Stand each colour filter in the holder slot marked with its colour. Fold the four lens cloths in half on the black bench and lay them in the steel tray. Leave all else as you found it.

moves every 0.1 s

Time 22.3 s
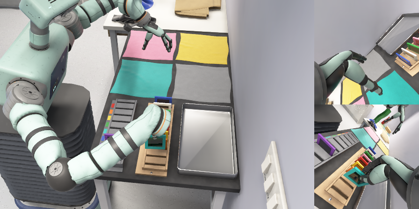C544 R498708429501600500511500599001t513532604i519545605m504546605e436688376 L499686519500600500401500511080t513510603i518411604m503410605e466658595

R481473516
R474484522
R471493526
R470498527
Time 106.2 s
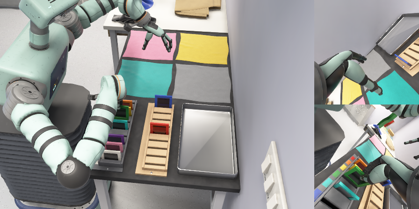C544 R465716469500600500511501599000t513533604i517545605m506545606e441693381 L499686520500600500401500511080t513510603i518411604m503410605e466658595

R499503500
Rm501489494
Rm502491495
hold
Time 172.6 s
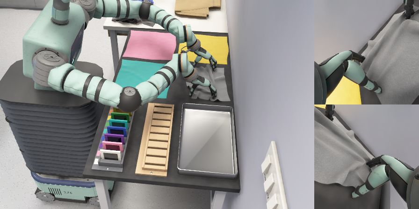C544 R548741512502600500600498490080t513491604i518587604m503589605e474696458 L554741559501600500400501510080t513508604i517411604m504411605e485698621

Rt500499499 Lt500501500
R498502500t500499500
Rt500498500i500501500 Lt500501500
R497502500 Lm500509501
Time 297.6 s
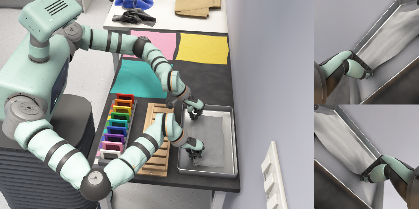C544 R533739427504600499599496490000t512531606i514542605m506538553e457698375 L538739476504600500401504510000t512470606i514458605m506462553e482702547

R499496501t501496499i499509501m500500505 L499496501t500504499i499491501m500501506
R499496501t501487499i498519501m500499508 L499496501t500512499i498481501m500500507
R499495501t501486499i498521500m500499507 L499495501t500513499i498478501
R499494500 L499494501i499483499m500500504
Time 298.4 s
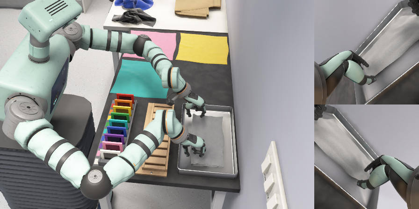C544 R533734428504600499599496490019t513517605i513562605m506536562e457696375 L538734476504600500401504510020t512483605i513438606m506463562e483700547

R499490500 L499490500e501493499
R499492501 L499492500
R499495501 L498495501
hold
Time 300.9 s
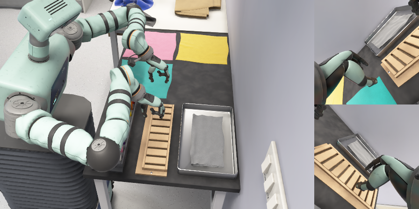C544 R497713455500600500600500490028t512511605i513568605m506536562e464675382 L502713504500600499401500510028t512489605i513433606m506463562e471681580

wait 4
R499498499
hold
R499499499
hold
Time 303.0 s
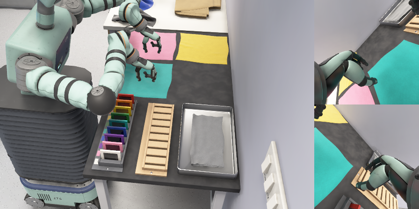C544 R489713509500600500600500490028t512511605i513568605m506536562e456675433 L494713558500600499401500510028t512489605i513433606m506463562e464681631

B490540500
B493530500
B496518500
hold
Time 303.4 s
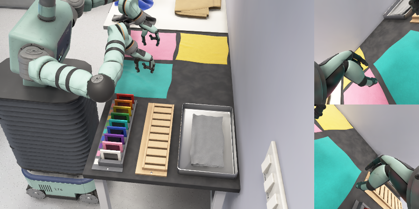C544 R487713520500600500600500490028t512511605i513568605m506536562e454675446 L493714570500600499401500510028t512489605i513433606m506463562e463681645

hold
hold
hold
hold
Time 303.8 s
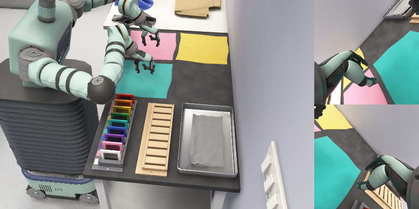C544 R487713519500600501600500490028t512511605i513568605m506536562e454675447 L493713568500600499401500510028t512489605i513433606m506463562e462681645

hold
hold
hold
R498500499 L498500499
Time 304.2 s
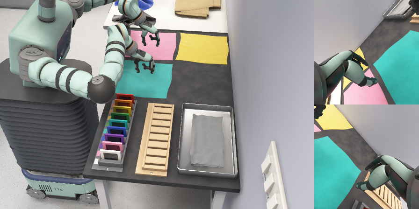C544 R487713519500600501600500490028t512511605i513568605m506536562e454675447 L493713569500600499401500510028t512489605i513433606m506463562e462681645

R497503500 L498503500
R496507500 L497506500
R494510500 L495510500
R493514500 L494515499
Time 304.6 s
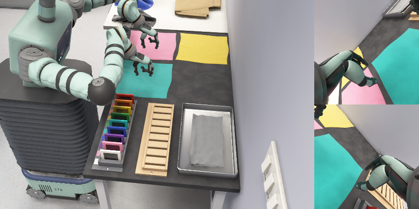C544 R486718519500600501600500490028t512511605i513568605m506536562e454677447 L491718569500600499401500510028t512489605i513433606m506463562e462683645

R492518501 L494518499
R491520501 L493519499
R491519500 L493520500
R491520500 L493520500501499500500
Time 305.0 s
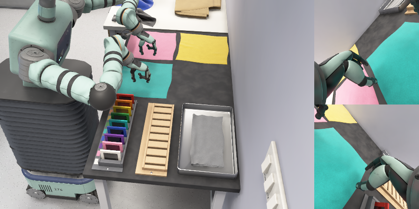C544 R482727519500600501600500490028t512511605i513568605m506536562e454682447 L489727569500600500400500510028t512489605i513433606m506463562e461689646

R492520500 L494520499
R493520500 L495520499
R495520500 L496519500
R496517501 L497516500
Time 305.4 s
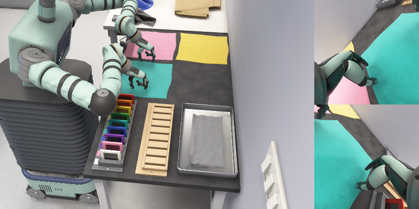C544 R480737519500600500600500490028t512511605i513568605m506536562e454689447 L487737568500600500400500509028t512489605i513433606m506463562e461695645

R497513501e498516500 L497512500
R498508500 L498508500
R499504499 L499505500
hold
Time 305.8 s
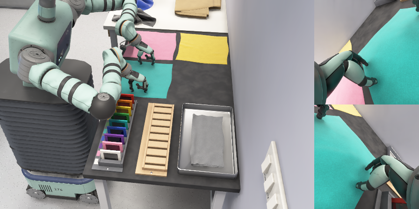C544 R480740519500600500600500490028t512511605i513568605m506536562e453693447 L487740569500600500400500509028t512489605i513433606m506463562e460699646

R499499500
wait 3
R499499500 L499499499
R499500500 L499500499
hold
R498500500 L499499500
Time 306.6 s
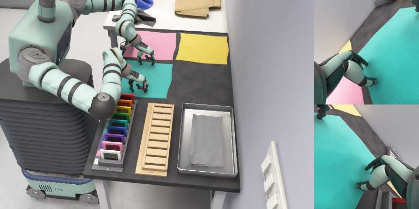C544 R480741519500600501600500490028t512511605i513568605m506536562e453694447 L487741568500600500400500509028t512489605i513433606m506463562e460699645

L499500500
R499500500
hold
Ri500499500 L499500500
R499501500t501499500 Li500499499
L499501500
hold
Rt501499500
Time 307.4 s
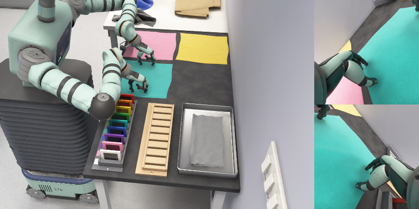C544 R480741519500600501600500490028t512511605i513568605m506536562e453694447 L487741568500600500400500509028t512488604i513432605m506463562e459699646

hold
Rt501498500 Lt501501500
Rt501502500i500497500 Lt501497500i500503501
R499500500t500505500i500495500 L499500500t501495500i500505501
Lt500495500
Lt500495500i500505500
Rt500505500i500495500 Lt500496500i500505500
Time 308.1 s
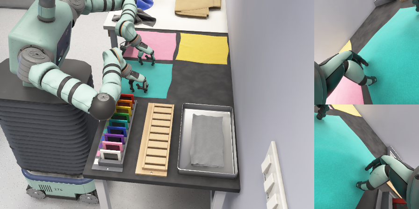C544 R480741519500600501600500490025t512514605i513567605m506536562e453694447 L487741568500600500400500509023t513484604i513434606m506463562e459699646

Lt500496500i500506500
Rt500505500i500495500 Lt500496500
Rt500505500i500494500 Lt500496500i500501499
Rt500505500 Lt500496500
Rt500506500i500494500 Lt500495500
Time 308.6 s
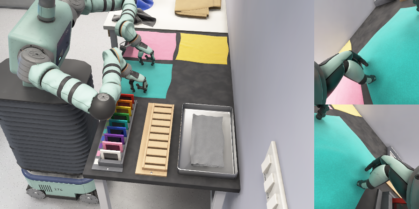C544 R480741519500600501600500490020t512517605i512564606m506536562e453694447 L487741568500600500400500509019t513481605i513435605m506463562e459699646

Rt500506499i500493499
R499500500t500506499i500492499 Lt500495500
Rt500506499 Lt500494499
Ri500494500 L500500500
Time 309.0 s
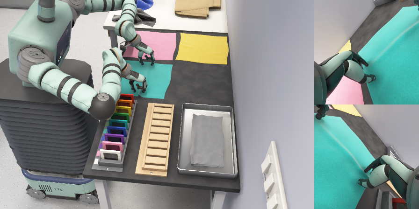C544 R480741519500600501600500490013t512522604i512559605m506536562e453694447 L487741568499600500400499509018t513480605i513435605m506463562e460699646

R499500500t500504500i501494500 Lt500495499i500503500
Ri501494500 Lt501492498i501508500m500500498
R498501500t500503500 Lt501489497i501510499m500500497
R498501500t500504500i500497499 Lt501489497i501509498
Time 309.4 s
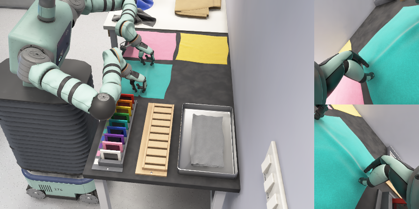C544 R480741519500600500599500490008t513526604i512558606m506536562e453694447 L487741568500600500400500509006t514471603i513441605m506463560e459699646

Rt500504500 Lt500493498i501508498m500500497
Rt500504500 Lm500500497
R499498500500500500500t500504500i501498500 Lt499507503i499496502m500500503
Rt500504500 Lt499505503i499499502
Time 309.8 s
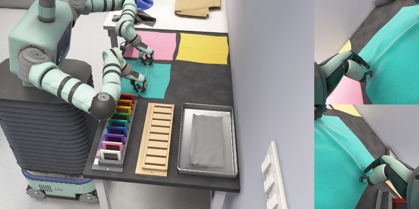C544 R480740519500600500600500490003t513530604i513556606m506536562e453694447 L487741568500600500400500509003t513470603i514446604m506463560e459699646

R499499500t500504500 Lt499502502
Rt500504500 Lt499498501i499502501
Rt500504500 Lt500496500i500503500
Rt500505500 Lt500495500i500504500
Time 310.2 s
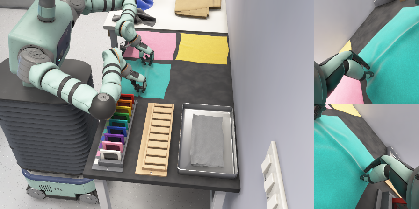C544 R480741519500600500600500490000t513535605i513556606m506536562e453694447 L487741568500600500400500509002t513470605i513447605m506463562e460699646

Rt500505500 L500497501t500494500i500505500
Rt500505500 L500494501t500494500i500505500
Rt500503499i500496499 L499491500t500494500i501505500
Rt501508497i501490498m499500499 L498489500t500494500i501506500
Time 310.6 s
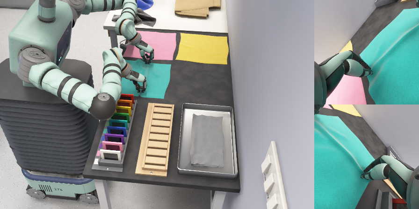C544 R480741519500600500599500490000t513539605i513554605m506536562e453694447 L487738569500600500400500509000t513463605i514452606m506463562e460698646

Rt501511496i501487497m500500497 L498492500t500495499i501506499
L498496500i501507498
Rm500500497 Lt500498499i500503499
Rm500500497 Lt500499499i500503499
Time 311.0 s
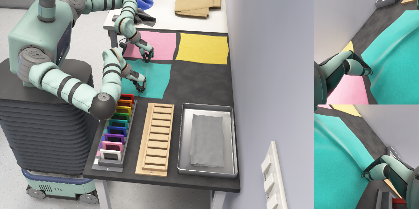C544 R480741519500600500600500490000t513540604i513551605m506537558e453694447 L487737569500600500400500509000t512464605i514454606m506463562e460696646

hold
Rt501510496i502490497m500500497 Lt501495498i501507498m500500499
Rt501511496 L499497499t501498499i501503499
Rm500500497 L499496499t500511501i499490501
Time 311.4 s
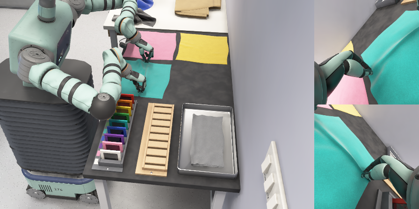C544 R480741519500600500600500490000t513540604i513552605m506537556e453694447 L487737569500600500400500509000t513465605i514455606m506463561e460696646

L498496500t500523500i499481500m500500501
Lt500526499i499476499
Rm500501498
L500499499
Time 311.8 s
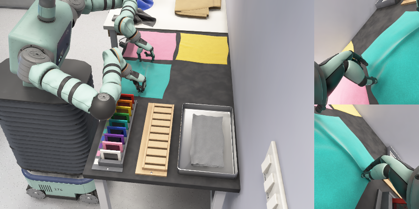C544 R480741519500600500600500490000t513540604i513552605m506538553e453694447 L487736569500600500400500509030t513490604i513432605m506463562e460696646

L500500499i500497500
L499501500t500501500
L498501500
L499502500
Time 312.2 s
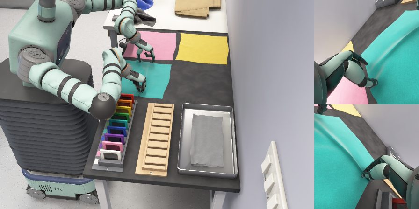C544 R480741519500600500600500490000t513540604i513552605m506538553e453694447 L487737569500600500400500509032t512492604i513430605m506463562e460696646

L499502500
L499503500
hold
L499500499
